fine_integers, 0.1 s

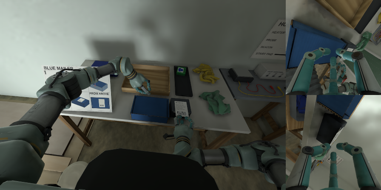R 474 -178 95, 93 -17 -32, 32 -5 95, 21, tips 0 -19 146, 16 9 147, -16 9 147. L 623 35 143, 5 -56 -82, 84 -43 34, 18, tips 0 17 147, 15 -9 147, -15 -9 146. Base. Head 6 48. Camera 105 8 690, 66 7 -75, 11 -99 0
47360,-17767,9520,15436,12886,9171,2069,0,-1874,14635,1573,873,14680,-1570,943,14704,62309,3501,14332,22521,12427,-3190,1842,0,1666,14679,1507,-893,14666,-1504,-886,14634,0,0,0,1094,8383

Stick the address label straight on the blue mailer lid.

49322,-17888,8339,14971,12513,9464,2062,0,-1869,14638,1569,860,14684,-1574,949,14706,62289,3474,14351,22522,12424,-3195,1020,0,1163,14680,1105,-591,14671,-1149,-632,14637,0,-5,-4,1066,8385
